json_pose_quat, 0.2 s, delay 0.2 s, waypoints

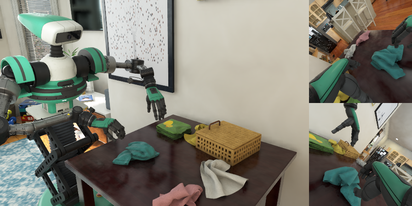R 438 52 838, 43 27 -86, 73 45 51, 35, tips 15 22 124, 21 72 125, 4 72 125, -12 73 122, -28 75 109. L 480 257 903, 0 0 -100, -90 43 0, 96, tips 15 12 123, 21 -106 124, 4 -106 125, -13 -107 122, -28 -104 102. Camera 1264 -603 1352, -63 71 -32, 75 66 -3
{"right": {"position": [0.438, 0.052, 0.838], "rotation": [0.126, 0.470, 0.843, 0.229], "gripper": 0.035, "thumb": [0.015, 0.022, 0.124], "index": [0.021, 0.072, 0.125], "middle": [0.004, 0.072, 0.125], "ring": [-0.012, 0.073, 0.122], "little": [-0.028, 0.075, 0.109]}, "left": {"position": [0.480, 0.257, 0.903], "rotation": [0.000, 0.534, -0.846, 0.001], "gripper": 0.096, "thumb": [0.015, 0.012, 0.123], "index": [0.021, -0.106, 0.124], "middle": [0.004, -0.106, 0.125], "ring": [-0.013, -0.107, 0.122], "little": [-0.028, -0.104, 0.102]}}

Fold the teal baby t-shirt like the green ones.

{"right": {"position": [0.441, 0.064, 0.814], "rotation": [0.144, 0.439, 0.847, 0.264], "gripper": 0.036, "thumb": [0.015, 0.021, 0.124], "little": [-0.027, 0.074, 0.109]}}
